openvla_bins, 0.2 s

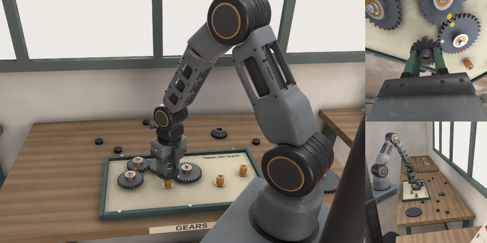R -45 136 986, -7 84 55, 74 -32 59, 32. Base. Camera 710, 2 -86 -51

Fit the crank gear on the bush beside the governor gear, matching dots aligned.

125 139 132 139 137 117 0 128 128 128
